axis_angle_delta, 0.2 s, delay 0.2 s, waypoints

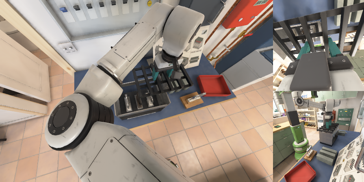R 757 81 273, 0 1 -100, 27 -96 -1, 63. Camera 502 197 650, 41 1 -91, 3 -100 0

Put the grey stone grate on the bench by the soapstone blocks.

position: 5.3 -8.5 0.2; rotation: -0.49 -0.08 -0.87 0.5; gripper: 5.0
